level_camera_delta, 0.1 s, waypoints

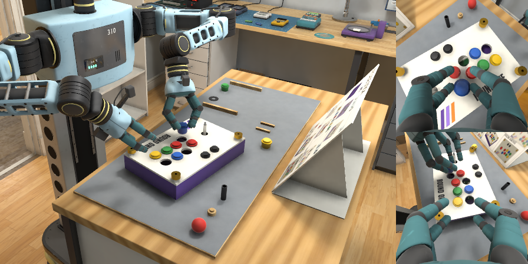R -127 530 843, 55 71 43, 61 0 -79, 44, tips 18 -30 131, 19 30 131, -19 30 131, -19 -30 131. L -22 556 962, 14 85 -50, -96 0 -28, 26, tips 19 21 131, 19 -21 131, -19 -22 131, -19 23 131. Base. Camera 679, 2 52 86, 100 -3 0

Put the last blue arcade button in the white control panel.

R500500500500500500499i500500500r500501499 L500500500500500500501t500500500i500500500m500512497r500488496 B500500500
